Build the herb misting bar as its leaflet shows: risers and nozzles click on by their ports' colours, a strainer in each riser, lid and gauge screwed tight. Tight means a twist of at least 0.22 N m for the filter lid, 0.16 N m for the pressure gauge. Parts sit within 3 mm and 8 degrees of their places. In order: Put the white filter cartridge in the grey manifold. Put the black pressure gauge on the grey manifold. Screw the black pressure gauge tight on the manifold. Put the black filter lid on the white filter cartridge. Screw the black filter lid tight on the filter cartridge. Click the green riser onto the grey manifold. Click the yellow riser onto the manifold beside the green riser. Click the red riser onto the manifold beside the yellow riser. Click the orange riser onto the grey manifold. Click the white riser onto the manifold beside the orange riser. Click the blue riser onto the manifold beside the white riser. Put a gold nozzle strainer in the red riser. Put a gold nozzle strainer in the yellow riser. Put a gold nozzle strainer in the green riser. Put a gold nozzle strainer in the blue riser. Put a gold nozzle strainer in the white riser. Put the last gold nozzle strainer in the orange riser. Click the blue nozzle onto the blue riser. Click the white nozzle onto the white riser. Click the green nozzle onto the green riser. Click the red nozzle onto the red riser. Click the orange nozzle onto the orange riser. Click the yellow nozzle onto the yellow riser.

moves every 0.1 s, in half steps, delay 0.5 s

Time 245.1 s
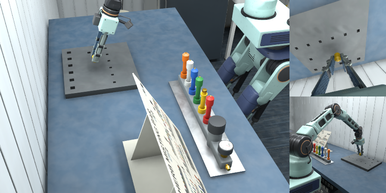C538 R458685547465593492521499402024e560581571

R603474422
R601474424
R601476424
R603476422
R605474423
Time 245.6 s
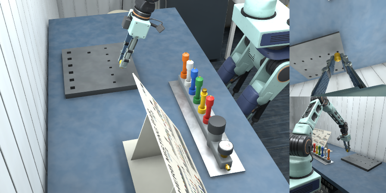C538 R489677524465594492520499402024e581569561

R603474424
R603476424
R603476424e567502481
R601476424e563506482
R593480431
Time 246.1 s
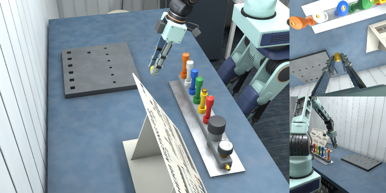C538 R514670505465594493520500402024e602563556

R576486444500502500500
R550506463
R522522482
R505520495
hold
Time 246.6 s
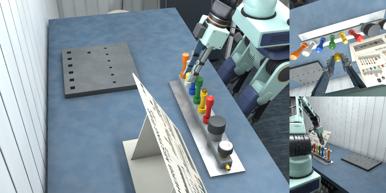C538 R542664485465594493520500402024e618563552

hold
hold
R500508500
R500516500
R500520500
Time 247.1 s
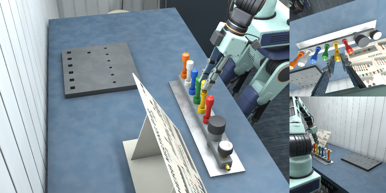C538 R549666480465594494519500402024e622566549

R500522500
R498524500
R500526500
R500532500
R500538500
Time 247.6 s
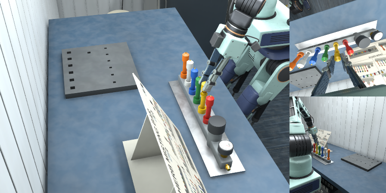C538 R549669480465594494519500402024e622566549

R500532500
hold
hold
R500514500
R500500502
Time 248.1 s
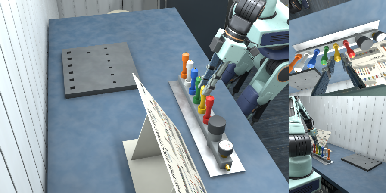C538 R549672480464593493519500402024e622568547

R500498502
R500498502502500498510
hold
hold
hold
hold
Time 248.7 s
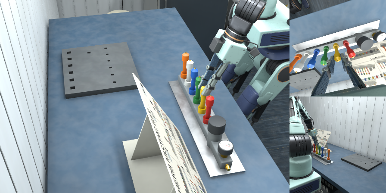C538 R548672480465593493519500402024e621567548

R500498498
hold
hold
hold
R500478500
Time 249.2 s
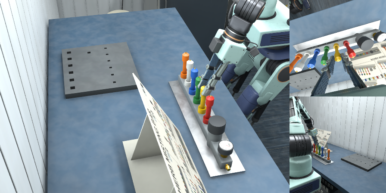C538 R548672480465594494519501402034e621567547

R502454500
R509426504
R519414506500500500540
R539418508500500500540
R553434510500500500540
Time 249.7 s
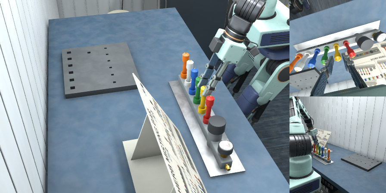C538 R549669480465594494519501402034e621567548

R549454510500500500540
R533472509500500500532
R516488503
hold
hold
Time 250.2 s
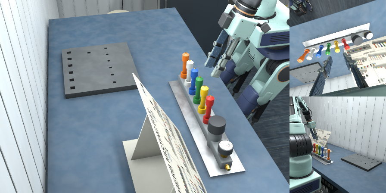C538 R558648482465593493519500402065e625558558

hold
hold
hold
hold
hold
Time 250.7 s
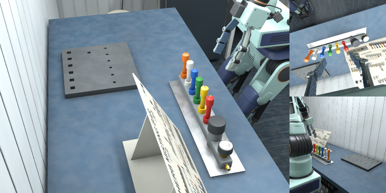C538 R561646483465593493519500402090e627556562

hold
hold
hold
hold
hold
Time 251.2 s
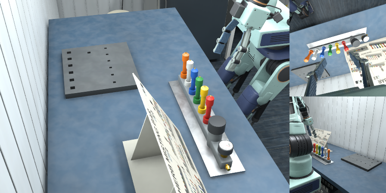C538 R561646482465593493519500402090e627556561

hold
hold
hold
hold
hold
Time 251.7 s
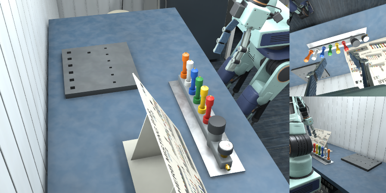C538 R561646482465593493519500402090e627556561

done
